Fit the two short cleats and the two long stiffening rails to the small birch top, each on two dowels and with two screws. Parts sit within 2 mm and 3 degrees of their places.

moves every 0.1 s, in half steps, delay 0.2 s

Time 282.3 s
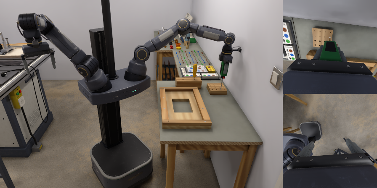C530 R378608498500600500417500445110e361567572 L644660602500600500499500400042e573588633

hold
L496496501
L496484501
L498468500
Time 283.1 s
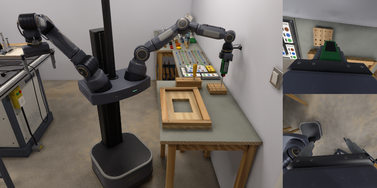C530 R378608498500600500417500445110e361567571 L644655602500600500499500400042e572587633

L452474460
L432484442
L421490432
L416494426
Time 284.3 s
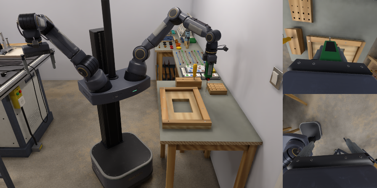C530 R378608498500600500417500445110e361567571 L606647568500600500499500400042e559569627

L416496428
L416496428
L418496428
L418496430e502508451
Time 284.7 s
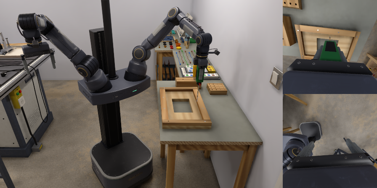C530 R378608498500600500417500445110e361567571 L586647550500600500499500400042e558568620

L416498428
L418496430
L418496430
L418496430
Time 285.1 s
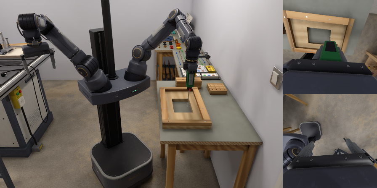C530 R378608497500600500417500445110e361567571 L568647533500600501499501400042e558570608

L418496428e487518431
L423496433e485520433
L430498441
L443498453498500500500
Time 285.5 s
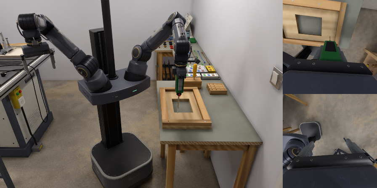C530 R378608497500600500417500445110e361567572 L553646519500600501499501400042e555572594

L464496468
L482496486
hold
hold
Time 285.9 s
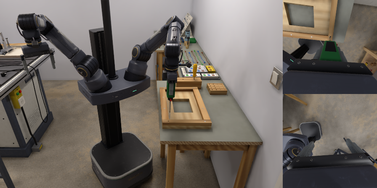C530 R378608497500600500417500445110e361567572 L538646506500600500499500400042e551575583

hold
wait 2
L501496504
L503496506
hold
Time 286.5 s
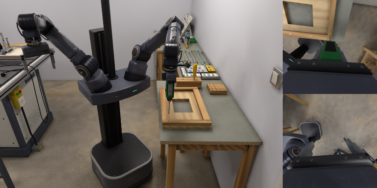C530 R378608497500600500417500445110e361567572 L538647506500600500499500400042e550575582

hold
hold
L498508502
L496516502
L499520504
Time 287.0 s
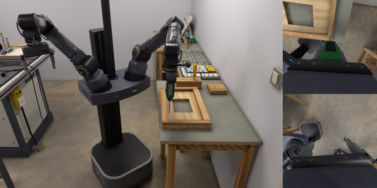C530 R378608497500600500417500445110e361567572 L538647506500600500499500400042e550575583

L501516504
L501518504
L500522502
L500526502
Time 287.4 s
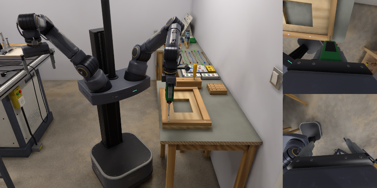C530 R378608497500600500417500445110e361567572 L538651506500600500499500400042e551576582

L500528502
L501526504e509514493
L501524504
L501528504
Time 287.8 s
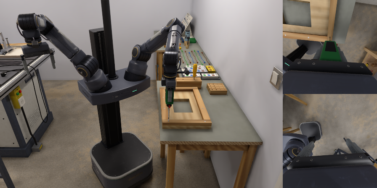C530 R378608497500600500417500445110e361567572 L538656506500600500499500400042e552578581

hold
L502528504
L502528504
L502530504
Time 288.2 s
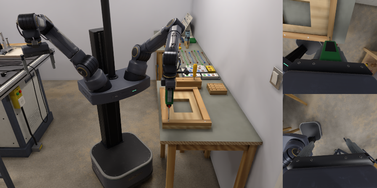C530 R378608498500600500417500445110e361567572 L537657506501600499499499400042e552578580

hold
hold
L502530504
hold
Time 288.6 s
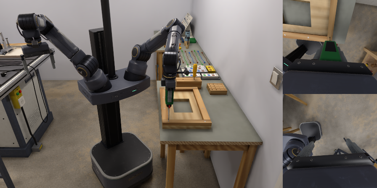C530 R378608498500600500417500445110e361567572 L537657506501600500500500400042e552579580

L502530504
hold
L502530504
hold
